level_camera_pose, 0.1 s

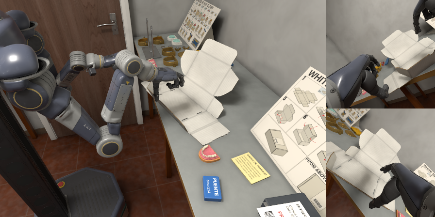R 7 459 690, 19 97 14, 79 -24 56, 96, tips 15 -12 123, 24 105 124, 6 106 126, -10 40 66, -22 39 60. L -164 470 884, 60 77 22, -72 64 -27, 43, tips 17 -9 116, 16 -89 120, 5 -45 90, -10 -39 74, -21 -37 64. Base. Camera 598, -2 62 78, 100 3 0
R502615422519597514579476556096t500500500i500500500m500500500r500500500l500500500 L459618471560577522428564473043t500500500i500500500m500500500r500500500l500500500 B500500500

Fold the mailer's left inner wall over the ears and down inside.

Rl500499501 L459618471560577522428564473093t498519507i505485505m499446536r496444550l493458546
